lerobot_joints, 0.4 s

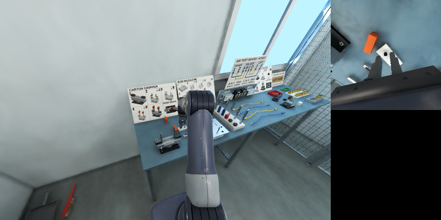R joints 13 52 66 0 62 -88, 596 -123 905, 0 0 -100, 96 -26 0, 22. Torso joints 512. Base. Camera 25 134 1550, 76 -17 -62, -22 -98 0
{"j1.pos": 12.9, "j2.pos": 52.0, "j3.pos": 66.4, "j4.pos": -0.1, "j5.pos": 61.8, "j6.pos": -87.5, "grip.pos": 20, "t1.pos": 512.2, "forward.pos": 0.0, "left.pos": 0.0, "turn_left.pos": 0.0}

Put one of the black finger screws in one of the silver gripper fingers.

{"j1.pos": 12.7, "j2.pos": 53.7, "j3.pos": 67.2, "j4.pos": -0.1, "j5.pos": 59.3, "j6.pos": -87.3, "grip.pos": 20, "t1.pos": 512.3, "forward.pos": -0.1, "left.pos": 0.2, "turn_left.pos": 0.0}
